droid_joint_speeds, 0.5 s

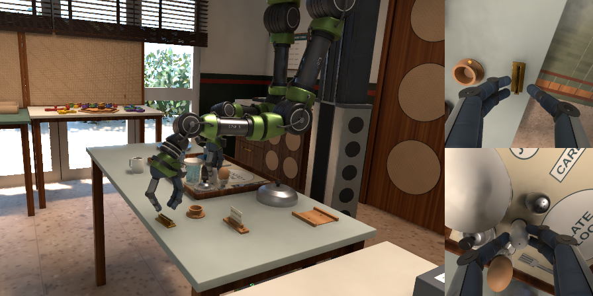R joints -32 -9 104 19 -59 150, 391 9 56, 0 0 -100, -54 -84 0, 24, tips 0 -22 145, 12 19 146, -12 20 147. L joints 11 10 82 -15 -55 -157, 583 338 59, 0 0 -100, 87 50 0, 26, tips 0 22 145, 12 -21 146, -12 -21 147. Torso joints 745. Base. Camera 611 1277 448, -19 -96 -23, -98 18 5

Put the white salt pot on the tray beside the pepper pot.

[0.00, 0.01, -0.04, 0.01, 0.03, -0.01, 0.78, 0.000, -0.018, 0.004, 0.000, 0.014, 0.003, 0.000, 0.018, 0.004, 0.00, 0.00, 0.00, 0.00, 0.00, 0.00, 0.79, 0.000, 0.000, 0.000, 0.000, 0.000, 0.000, 0.000, 0.000, 0.000, 0.000, 0.000, 0.000, 0.000]
